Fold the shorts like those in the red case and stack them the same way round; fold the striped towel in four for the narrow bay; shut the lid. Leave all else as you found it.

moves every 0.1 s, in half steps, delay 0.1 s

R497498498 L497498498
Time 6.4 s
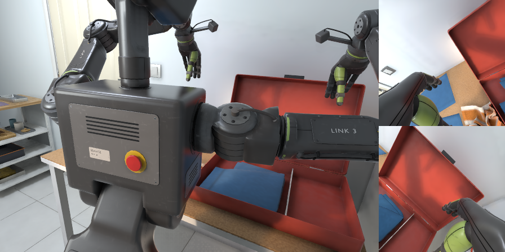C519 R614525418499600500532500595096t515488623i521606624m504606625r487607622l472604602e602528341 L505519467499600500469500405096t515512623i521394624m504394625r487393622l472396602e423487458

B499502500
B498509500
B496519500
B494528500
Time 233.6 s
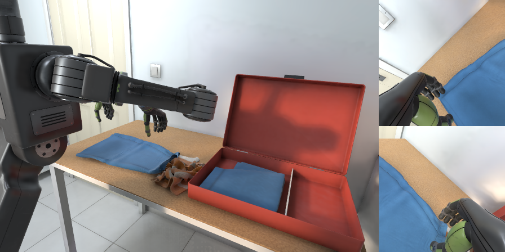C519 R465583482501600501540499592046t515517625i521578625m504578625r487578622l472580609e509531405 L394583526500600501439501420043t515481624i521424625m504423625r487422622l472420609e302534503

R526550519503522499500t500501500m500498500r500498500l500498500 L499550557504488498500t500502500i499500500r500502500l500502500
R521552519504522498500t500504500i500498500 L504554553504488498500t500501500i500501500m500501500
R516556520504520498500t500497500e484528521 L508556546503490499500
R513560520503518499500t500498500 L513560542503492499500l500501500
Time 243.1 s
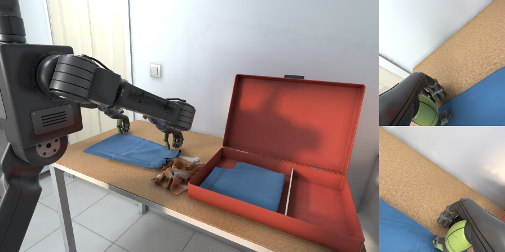C519 R484614514504600504565495576024t515527625i521567625m504566625r488567621l473569609e494546425 L406614566503600505453506412024t515473624i521433625m504434625r487433622l473431609e327547507

hold
R502482501500496500500t500499500i500501500m500501500r500501500l500501500 L502480501500504500500t500502500i500499500m500498500r500498500l500499500
R502462504500492500500t500497500i500503500m500503500r500503500l500503500 L502460504500506500500t500504500i500497500m500496500r500496500l500496500
R502444504500486500500m500503500 L502440504500512500500
R500436500500480500500t500496500i500503500m500504500r500504500l499503500 L502432497500518500500t500503500i500497500m500497500r500497500l500496500
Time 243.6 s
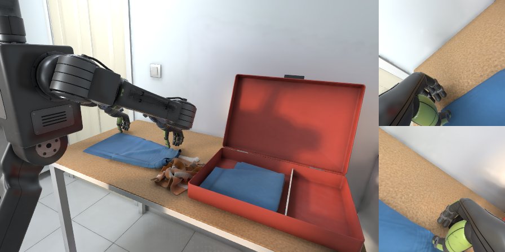C519 R484611515503600504564495577025t515527625i521567626m504567625r488567621l473570609e495544424 L406612566503600505451506413025t515473624i521433625m504433625r487432622l473431609e326546507

R496444499500474500500 L502438487500526500500l500498500
R493460500497470501500t500497500i500503500m500503500r500503500l500503500 L502452475500534500500t500503500i500497500m500498500r500497500l500498500
R488466500497468501500e513470494 L500458464500536500500m500498500r500498500
R486466500497468501500t500497500i500503500m500502500r500502500l500503500 L499458454500536500500t500503500i500497500m500497500r500497500l500498500
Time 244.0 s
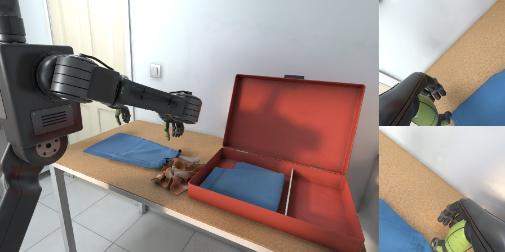C519 R483599515503600503548496588034t515522625i521571626m504572625r488572621l472574609e500538422 L406599564503600504435505424033t515477624i521429625m504429625r487428622l473426609e321540509

R484464499497468501500 L500456445500534500500l500498500
R479466499497468501500t500497500i500502500m500503500r500503500l500503500 L501458436500534500500t501503500i500498500m500498500r500498500l500497500
R478466497499468502500m500502500 L500460431500536500500
R478470497499468502500t500498500i500502500m500503500r500503500l500502500 L502466427498536499500t500503500i500497500m500497500r500498500l500497500e477476499
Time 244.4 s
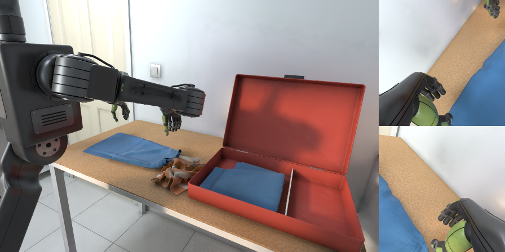C519 R480593516502600502528498596039t515520625i521574626m504574625r488574621l472576609e502532421 L406591554504600504419506441039t514480624i521426625m504426625r487425622l473424609e314535508

R477476499497468501500i500502500 L503474426498536499500i500498500m500498500e482484498
R477480499497468501500t500498500i500502500l500501500 L504482428499536502500i500498500m500498500r500498500e488494497
R478486500497470501500l500501500 L505490434499536502500e494498498
R481492497497470501500m500501500l500501500 L506494439500534500500t500501500e500500500
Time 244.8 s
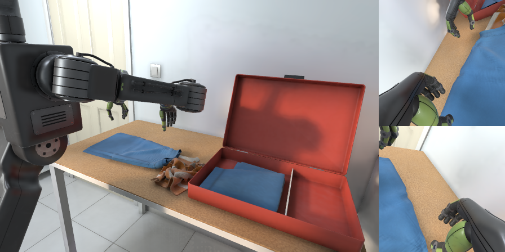C519 R474587516501600500501500600044t514517625i521576626m504577625r488577621l473579609e503529421 L407584537505600502405505468044t515483624i521423625m504423625r487423622l473421609e309531507

R481494497498470499500 L506498439500534500500e498502499
R481492497498472499500i500501500r500501500l500501500 L507498438500536500500i500499500m500499500r500499500l500499500e504504501
R478494497498472499500 L508498436498536499500e506504502
R476494496500470500500t501499500 L510498433498536499500t500501500
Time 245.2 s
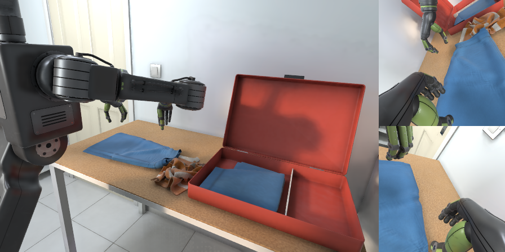C519 R470586516501600499479502598046t514516625i521577626m504578625r488578621l473580610e502527423 L408584524505600501400505494046t515484624i521423625m504423625r487422622l473420609e308532507

R476494496500472500500 L512498431499534502500
R477494495498472499500i500501500m500501500r500501500l500501500 L515498426499536502500r500499500l500499500
R477494495498472499500t500499500 L516498424500536500500
R476496496497472501500 L515500422500534500500t500501500i500499500m500499500
